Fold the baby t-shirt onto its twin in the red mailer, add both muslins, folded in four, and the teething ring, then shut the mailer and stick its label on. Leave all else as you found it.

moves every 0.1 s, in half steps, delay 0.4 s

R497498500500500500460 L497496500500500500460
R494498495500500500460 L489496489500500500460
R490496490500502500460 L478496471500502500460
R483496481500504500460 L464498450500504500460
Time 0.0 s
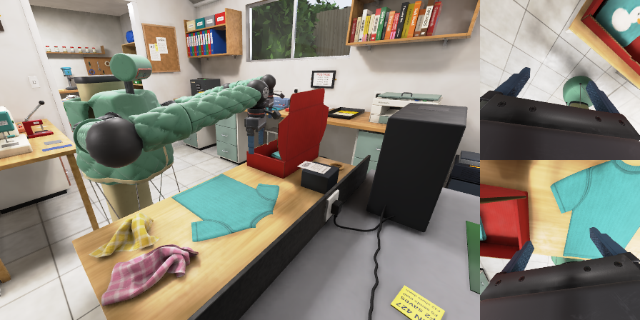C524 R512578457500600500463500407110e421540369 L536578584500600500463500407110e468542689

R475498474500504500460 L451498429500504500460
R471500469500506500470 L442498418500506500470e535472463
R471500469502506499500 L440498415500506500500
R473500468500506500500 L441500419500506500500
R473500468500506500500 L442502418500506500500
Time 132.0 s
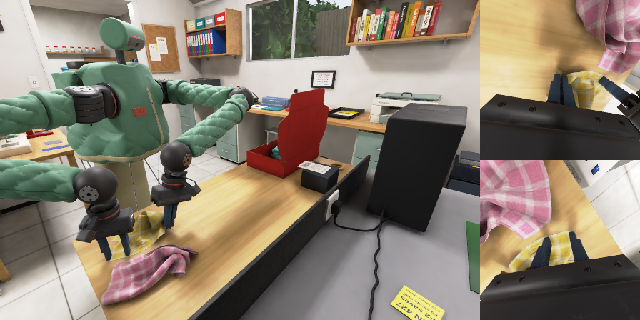C524 R412618359500600500405500470036e290533346 L440613383482596480434473430002e495536510

hold
hold
R497500502500500500497
hold
R497500502498500501497
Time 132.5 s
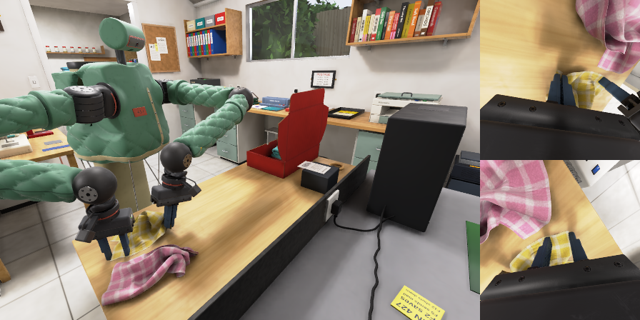C524 R412618359500600500405500470033e290533347 L440613382482596480434473430002e495536509

hold
R500500503500500500497
hold
R497500502500500500497
hold
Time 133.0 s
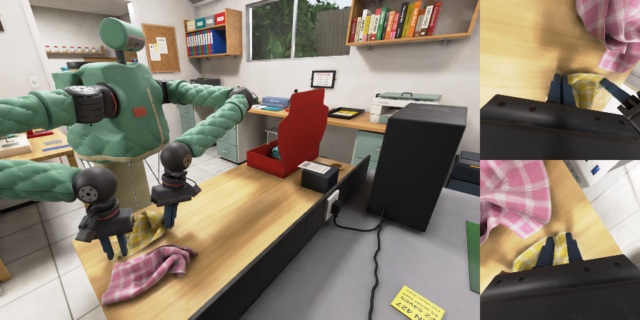C524 R412618359500600500405500469023e290533347 L440613382482596480434473430002e495536509

R497500502500500500497
hold
R500500503500500500497
hold
R498500501500500500497
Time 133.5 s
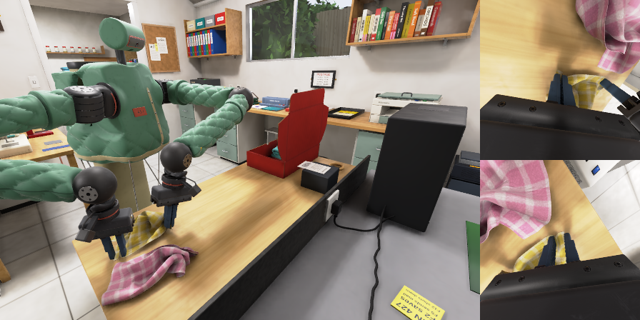C524 R412618359500600500405500469014e290533347 L440613382482596480434473430002e495536509

hold
R497500502500500500497
hold
hold
hold
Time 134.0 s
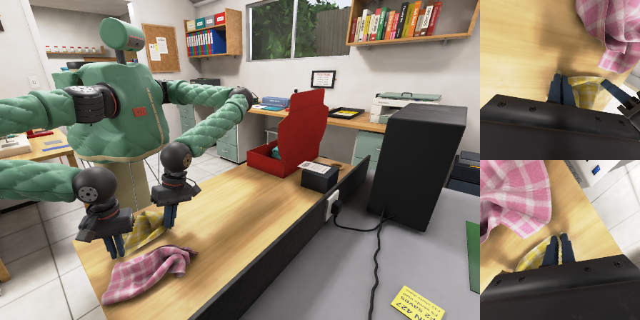C524 R412618359501600500405501469008e290533347 L440613382482596480434473430002e495536509

R498484504502496499497 L498484504500500500504e495496494
R498464504503492498500e496498501 L496468505e495486496
R498440504505488494500e486498505 L494450509e499480498
R499426506508482491504e480500507 L494440512e502478499
R502416506508480491500e483498508 L494430512e500474500
R503418508508482491500 L497432512e501474504
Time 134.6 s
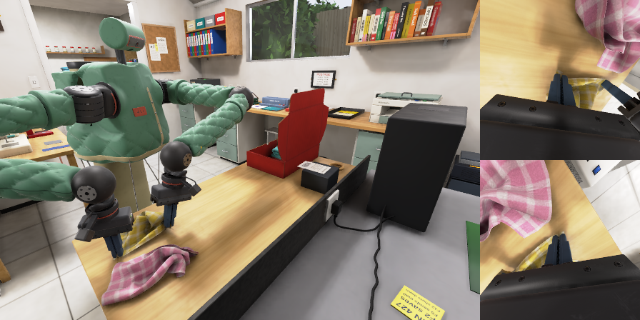C524 R412616359501600501405501467002e289532347 L440611383481596481434473430002e495535510

R507420512507482492500 L501430517e503474508
R511420517505482494500 L506428521e504472509
R515420523502482493500 L511428527e508466517
R517424529502482493500 L514428532502500499500
R523424533504484492500 L517426535
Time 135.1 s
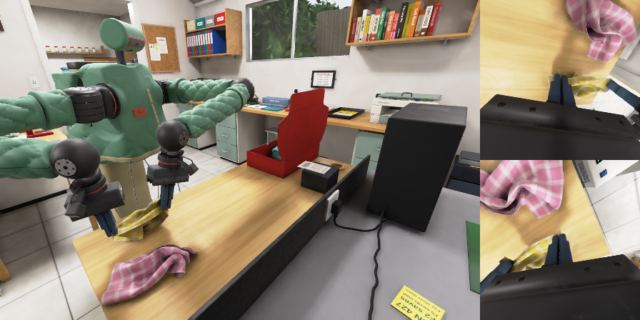C524 R412598360508599508412511454002e283532349 L439596385482596480434473430002e497526512

R526428533505484494500 L520432535
R528432534504484495500 L525436536
R530432535502486493500 L531436537502500499500
R534438537502490496500 L535438539e509470528
R540436540502490496500 L539436541502500499500
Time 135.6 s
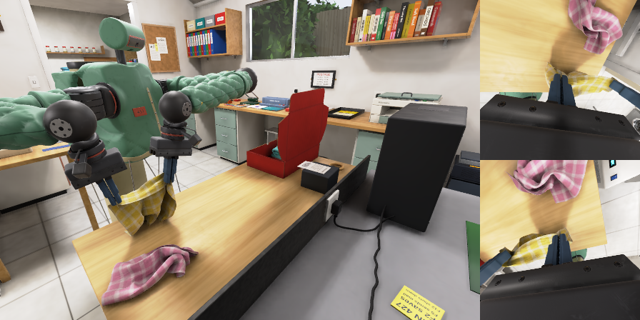C524 R417578367513598513421518441002e284531349 L442578392482597481433474430002e500515519

R546438543500492497500 L546438543
R548446544500492497500 L550444545
R551456544500492497500 L551456547502500499500
R553466540502492496500e572490485 L550466542
R556474537e575490486 L554474537
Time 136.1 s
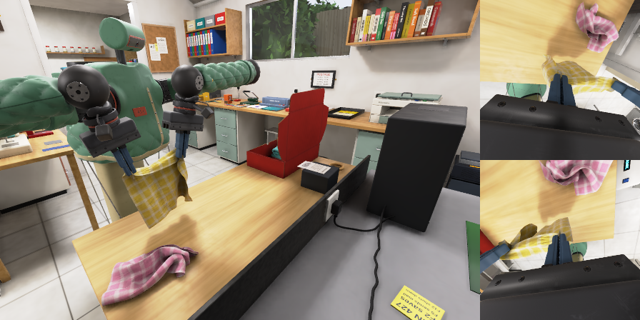C524 R427562376515597516429522433002e295530345 L452562402483597482433475430002e504507530

R560482532e579488488 L557482532
R567488525e584494488 L568488526
R575488518 L575488518
R578492513 L581490514e506510511
R579492510499500498500 L577494509e504510505
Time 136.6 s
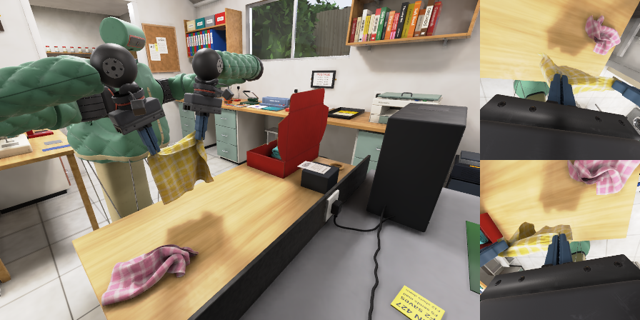C524 R441553385516597518433524430002e313528340 L466553412483597483433476429002e509503543

R568492506 L569492505
R551494504 L551494504
R525496503 L524496502
hold
hold
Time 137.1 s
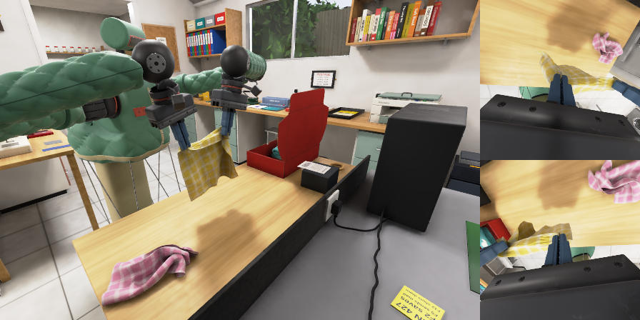C524 R461551389516597518433524430002e335526338 L486551415483597483433476429002e511504550

L498496504
R500496503
hold
hold
hold
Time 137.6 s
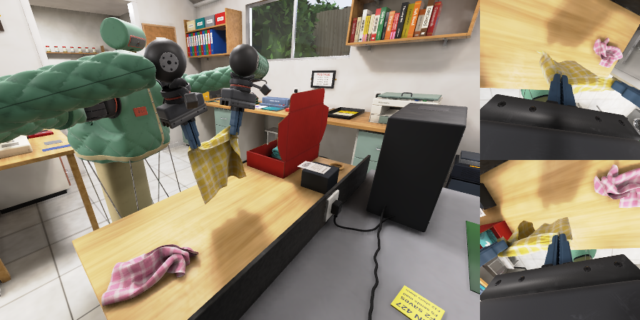C524 R466551389517597518433524430002e341526338 L491551415484597483433476429002e512505551

hold
hold
hold
hold
hold
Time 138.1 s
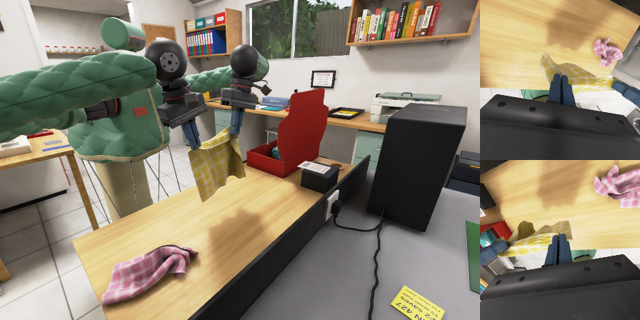C524 R466551389517597518433524430002e341526338 L491551415484597483433476429002e512505551

hold
hold
hold
hold
hold
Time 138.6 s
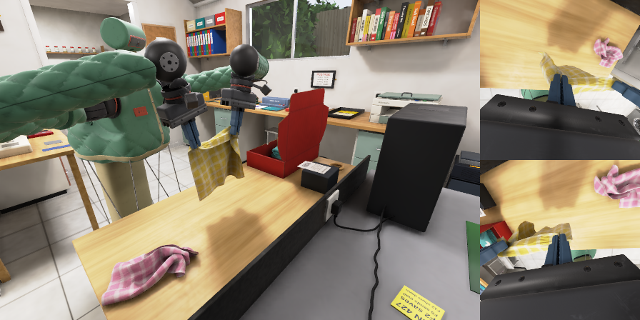C524 R466551389517597518433524430002e341526338 L491551415484597483433476429002e512505551

hold
hold
hold
hold
hold
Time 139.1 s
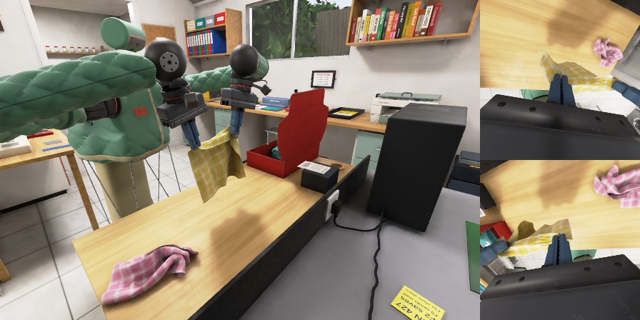C524 R466551389517597518433524430002e341526338 L491551415484597483433476429002e512505551

hold
hold
hold
hold
hold
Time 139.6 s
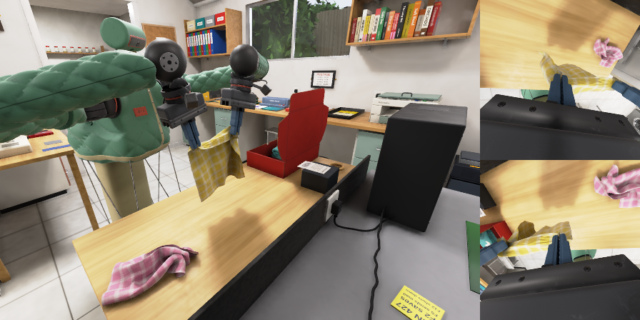C524 R466551389517597518433524430002e341526338 L491551415484597483433476429002e512505551

hold
hold
hold
hold
hold
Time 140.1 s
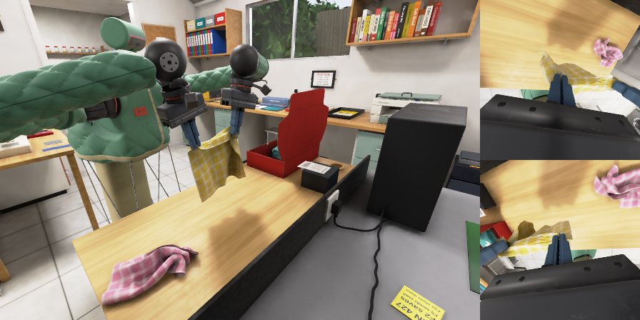C524 R466551389517597518433524430002e341526338 L491551415484597483433476429002e512505551

R513496490 L513498490
R528498474 L529498475
R544502459 L545502460
R554506451 L552508453e484516439
R550510454e542502503 L550510454e482514441
R541512461 L544510462
R531514471 L532514473
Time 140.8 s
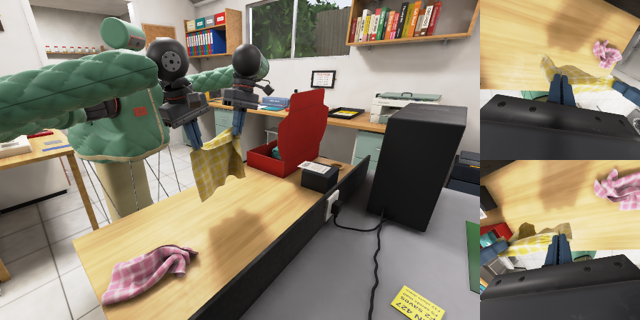C524 R469551386516597518433524430002e343526338 L494551412483597483433476429002e511506548

R523522480 L524522482
R517540487 L517540487
R511556491 L513558490
R503560498 L503564498e497540477
R492556506 L493558508
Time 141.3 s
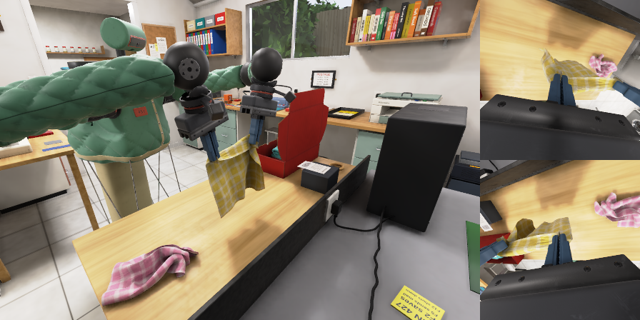C524 R481555374516597518433524430002e351526338 L506555401483597483433476429002e508509538

R477548523 L475548524
R464544538 L464542538
R457538543e478508497 L458538544
R454536545 L454536545e510524520
R456530544 L454532542e509518521
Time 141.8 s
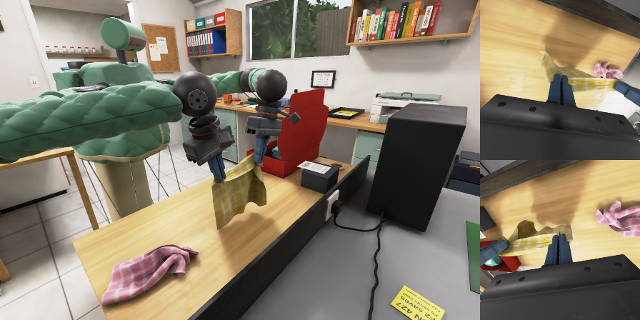C524 R483569372517597518433524430002e351531338 L509569399483597483433476429002e508516536

R456528541 L456528541
R454530542 L456530544
R454524542 L454524542
R454522545 L454522545
R454520545 L452520546e506510521
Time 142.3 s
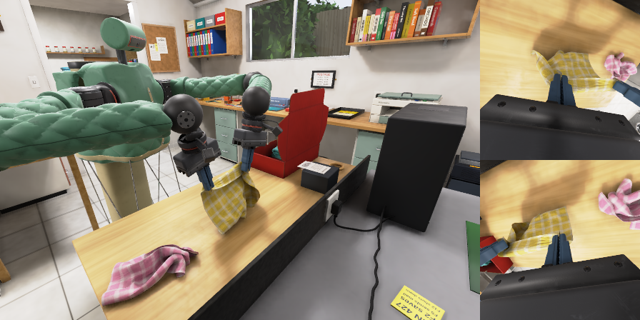C524 R473579382517597517433524430002e342532338 L498580409484597482433476429002e512520546

R453516544 L452516546
R450514546 L452514546
R451512548 L452512546
R452510546 L452510546
R452508546 L451508548
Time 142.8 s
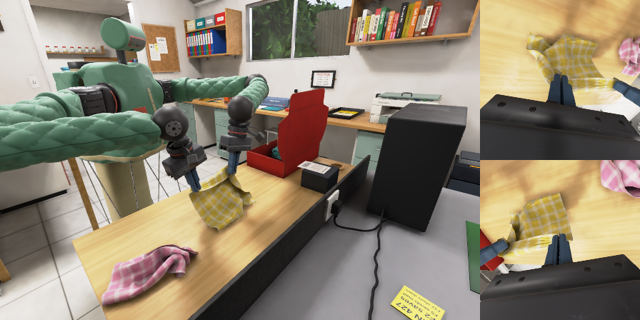C524 R461587393517597517433524430002e334535338 L487587420484597482433476429002e515523555

R451508548 L451508548e503506518
R452506546 L451506548e502498516
R449504549 L448506547
R449504549 L449506549
R452502546 L452502546
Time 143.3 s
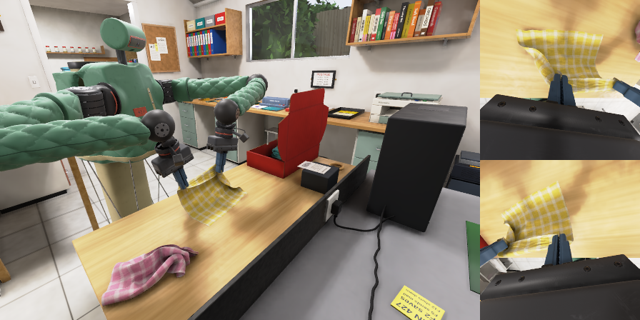C524 R449591405517597517433524430002e327536338 L474591432484597482433476429002e517524563

R459500539 L459500539
R469498529 L472498529
R482498516 L483498518
hold
hold
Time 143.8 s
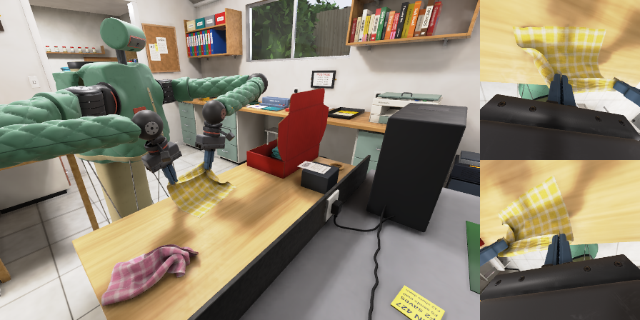C524 R436593417517597517433524430002e322536339 L462593444484597482433476429002e518523569

hold
hold
R499500506499496498500 L493500510500498500500
R499504508499494498500 L486504518501494502500
R499510511499490498500 L481510525501490502500
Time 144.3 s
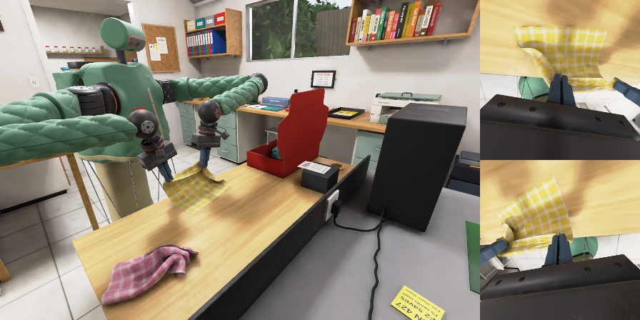C524 R432593420517597518433524430002e320536339 L458593447484597483433476429002e518523571

R501514512496488498500 L482514526501488502500
R504516512496486498500e520504497 L487518525502486503500e500508507
R507518512498486497500e520500497 L493518520502486503500
R509520508498488497500e523508500 L501520514501488502500
R512524506499490498500e524512499 L507526510501490502500
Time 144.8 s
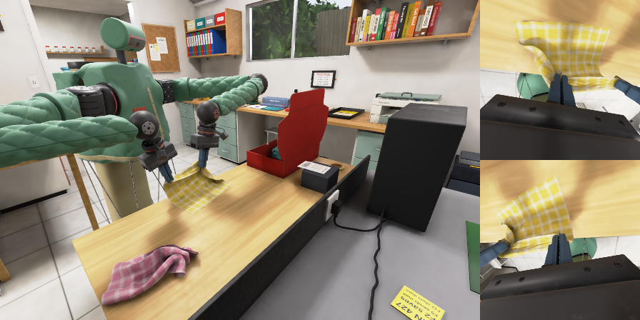C524 R432595421517597518436524427002e321537339 L456595450484597483436476427002e518524573

R516524505499492498500 L514524505501492502500
R521522501499492498500 L517524502501492502500
R523516497499494498500 L519516498
R525512493 L522514496500498500500
R527510492 L525510493500498500500
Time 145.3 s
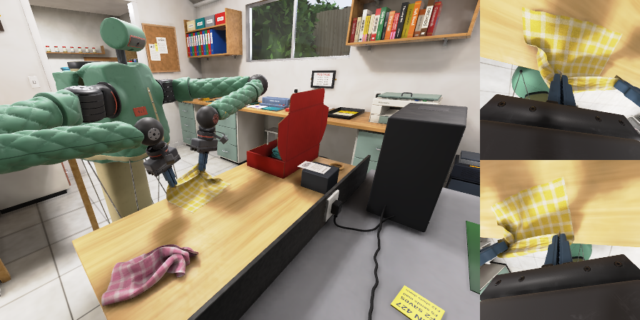C524 R434601423516597518446524420002e325538338 L455601454484597483446476420002e518526576

R528508491499498498500 L528508491
R526504491 L526504491500498500500
R520500493 L520500493
L509496496
hold
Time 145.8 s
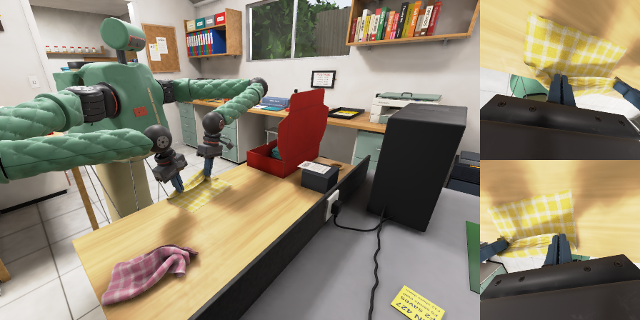C524 R441606422516597518449524417002e331540338 L460606453484597483449477417002e519529577

hold
R498496501
hold
R501496502 L501498502
R506498501 L506500501
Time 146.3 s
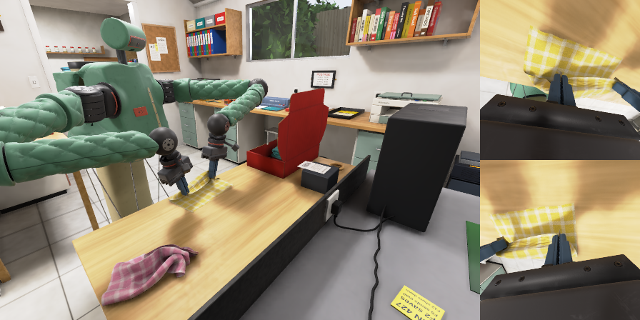C524 R445607420517597518450524417002e334541338 L465607451484597483450477417002e518530576

R510500500500502500500 L512500499500502500500
R517504499501504502500 L519504495499504498500
R522508499501504502500 L527506492499504498500e500506493
R522510496500504500500 L528510491499504498500
R522510496500504500500 L524510492499504498500
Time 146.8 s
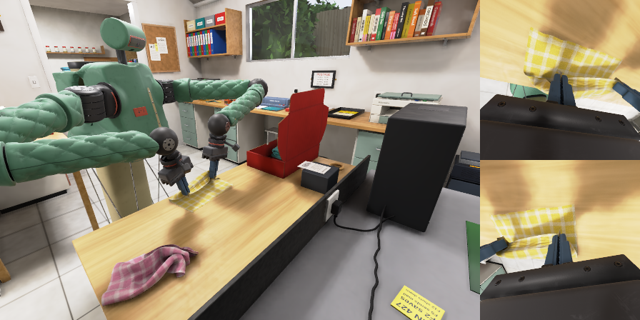C524 R446607419517597518450524417002e334541338 L466607451484597483450477417002e519530576

R520510497500504500500 L522510493499504498500
R520510497500504500500 L524512495499504498500
R519514498500504500500 L521516494499504498500
R517516499500504500500 L521518494497504500500
R514516499500504500500 L516516495
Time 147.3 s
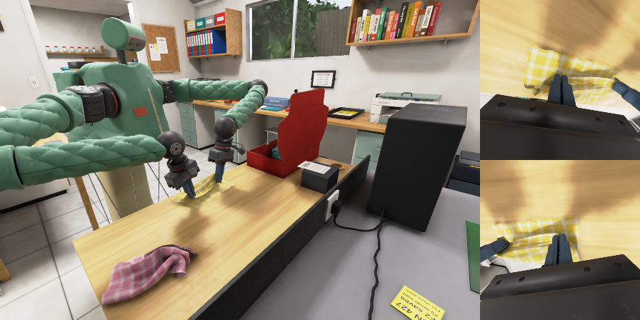C524 R452610418516597518446524419002e339542338 L472610448484597483446477419002e519531576

R508514501500504500500 L509514498500502500500
R504512502 L503510500
R500510500 L501508502499502498500
R498506501 L500506503
R497506502e511500501 L498504504
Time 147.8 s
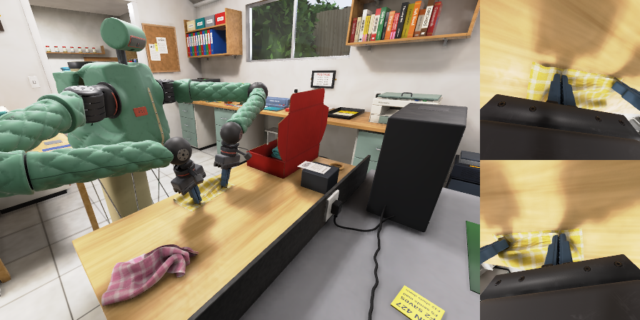C524 R456614417517597518443524421002e343544338 L478615446484597482444476421002e518535576

hold
R498506501
hold
hold
hold
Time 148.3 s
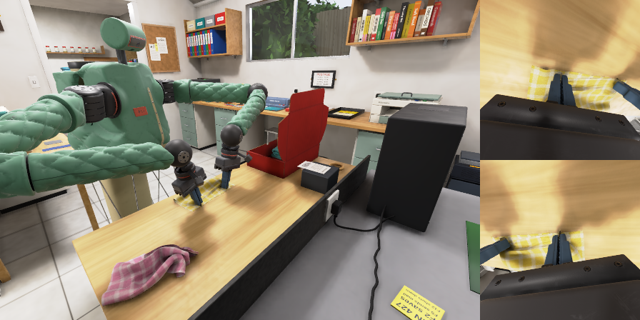C524 R457616417518597517443524422002e344545338 L478617446484597482443476422002e518537575

R500496503500500500514 L498498501500500500514
hold
hold
hold
hold
L500500503
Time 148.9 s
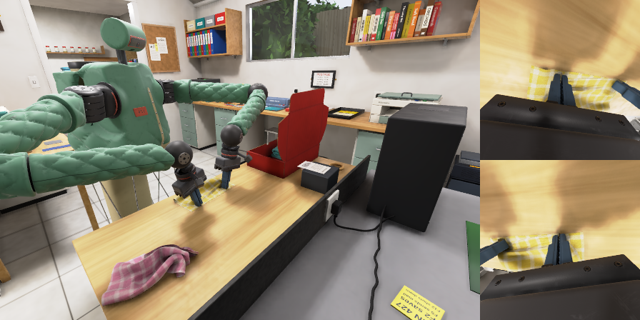C524 R457617417517597517443524422004e344545338 L478617446484597482443476422002e518537575

R498500501
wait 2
R497500500 L502500506
R496500498 L503500508
R495500496 L506500511e500498500
R492500496 L508500514e500502503
R491498494 L511500514e500506507
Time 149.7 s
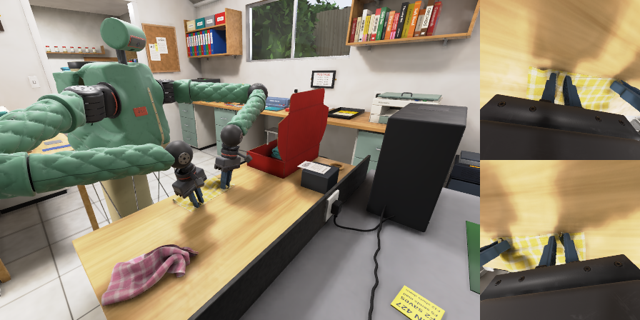C524 R457617417517597518443524422015e344545338 L478617446484597482443476422016e518537575

R492500493 L511500514
R494500495 L509500516
R494500495 L512500516
R494500495 L512500516
R492498493 L511500514
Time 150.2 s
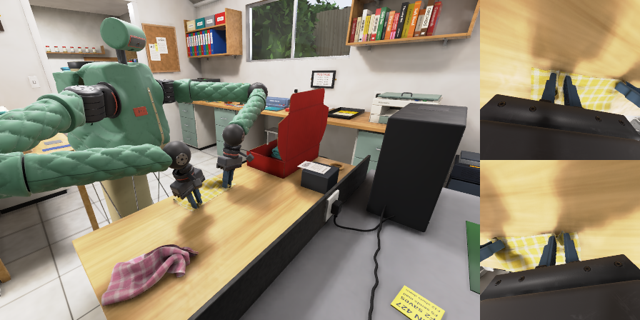C524 R455617416517597518443524422015e342544338 L480617448484597482443476422015e519536578

R492498493 L511500514
R492500493 L511500514
R494498495 L508500514
L506500511
R497498500
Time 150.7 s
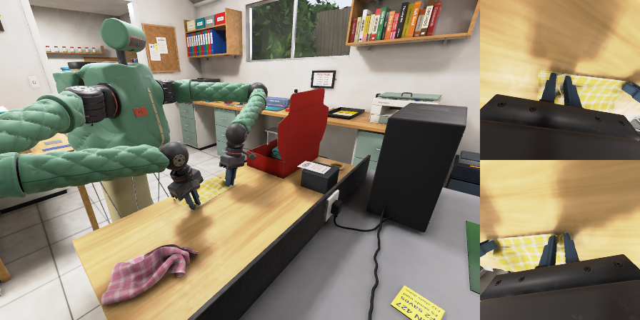C524 R454617414517597518443524422016e339544338 L483617451484597482443476422016e519536581

hold
hold
hold
hold
L498496501
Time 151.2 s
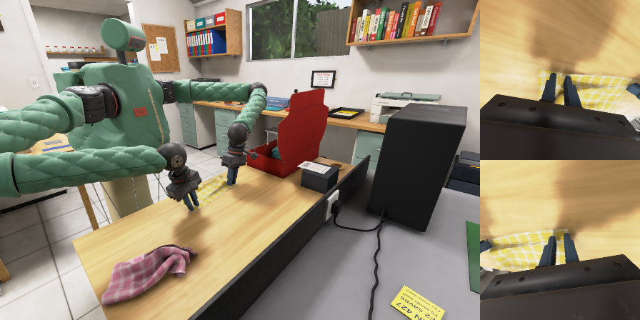C524 R453617412517597518443524422016e337544338 L484617453484597482443476422016e519536584

R500500503 L497492500
L496486498
L494482495
L492482493
L491482492
L491486494
L492490496
L494494499
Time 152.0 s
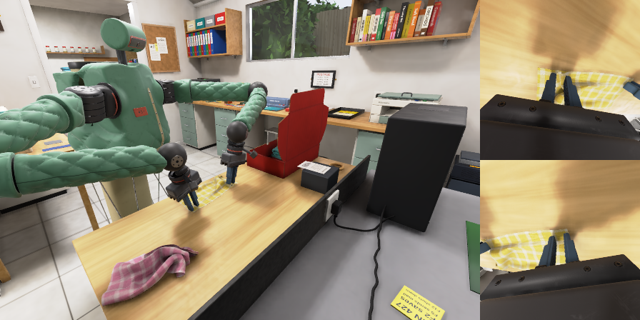C524 R453617412517597518443524422016e337544338 L483615452484597483443476422016e519535583

hold
hold
L500500500
L500504500e500502490
L500510500
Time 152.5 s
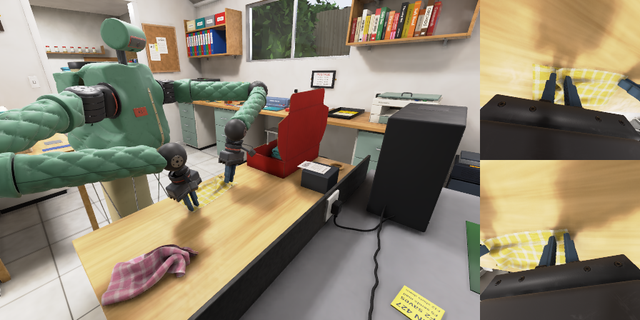C524 R453617412517597518443524422016e337544338 L482613450484597483443476422016e519534581

L500510500
L500510500
L498508501
L498508501
L500506503
L500504503
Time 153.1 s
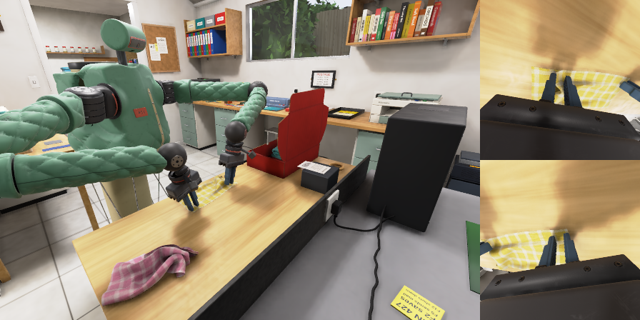C524 R453617412517597518443524422016e337544338 L482615450484597483443476422016e519534580

hold
hold
L501500504
L503500508
L507500512
L507500515
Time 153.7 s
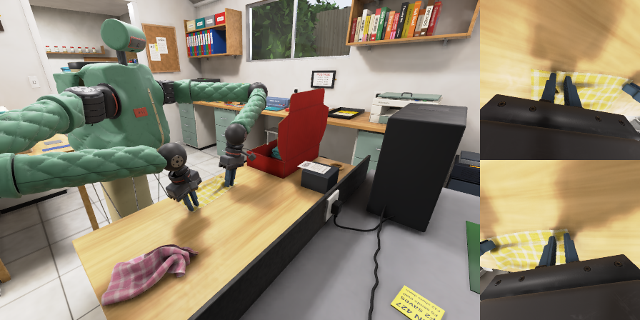C524 R453617412517597517443524422016e337544338 L482617450484597483443476422016e519536580

L508500517
L509500516
L511500517
L509500516
L509500516
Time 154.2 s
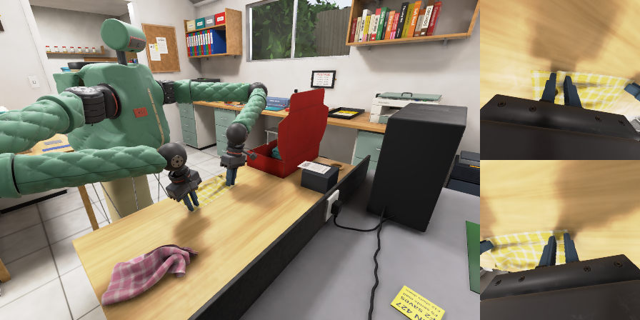C524 R453617412517597517443524422016e337544338 L483617452484597482443476422016e519536582

L509500516
L508500514
L506500511
L503500508
hold
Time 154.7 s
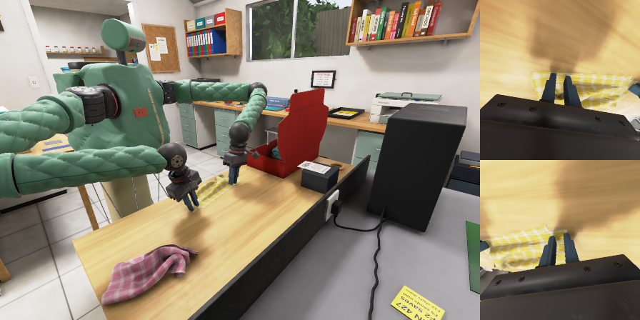C524 R453617412517597517443524422016e337544338 L486617455484597482443476422016e519536586

hold
hold
hold
hold
hold
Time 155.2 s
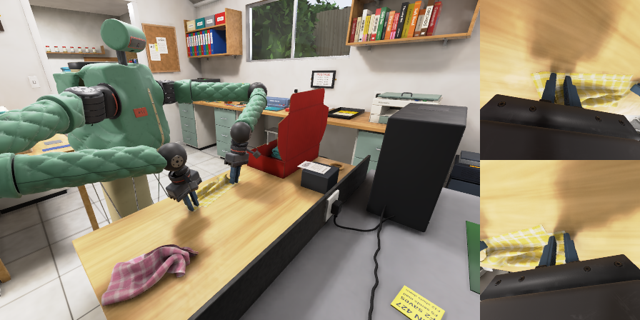C524 R453617412517597518443524422015e337544338 L487617456484597482443476422016e519536588

hold
R498492501 L499492506
R498484501e504492499 L499484506
R497472502 L501472504
R497462502 L500462503
R496460501 L500460503
R497460500 L500460503
R498466501e504498499 L501470504e501486494
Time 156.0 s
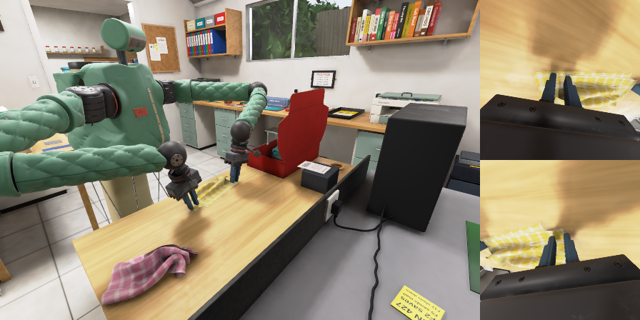C524 R453615412517597518443524422016e337544338 L487615457484597483443476422016e519535588

R498474501e508496501 L500478503
R498486501e511496501 L500486503
hold
hold
hold
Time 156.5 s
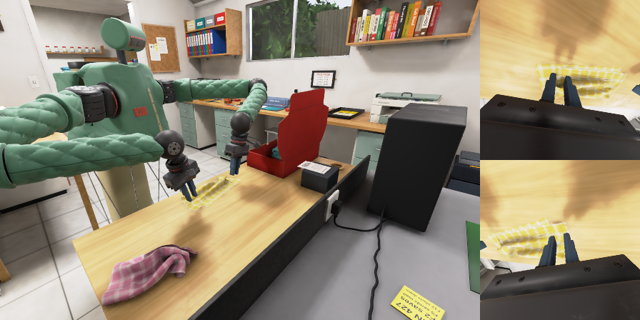C524 R453606412517597518443524422016e336541338 L488607457484597483443476422016e519530589

R501504504 L498498504500506497518
R504510509 L499498506500514497500
R510518513 L500498507501522494500
R514524515 L500498510500526493500
R511526514 L500498510498530491500
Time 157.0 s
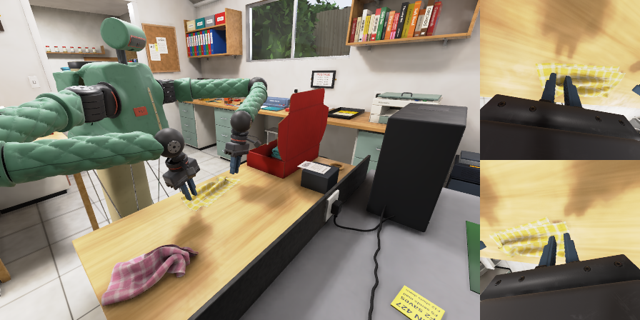C524 R453606412517597518443524422016e336540338 L488606457484597483442477422016e519529589

R508522514 L500500510498532491500
R504516509500500500500 L500498510501530492500
R502514506 L499498508501528492500
R500514503 L499498508501526492500
R500512503 L499500508501524494500e500496490
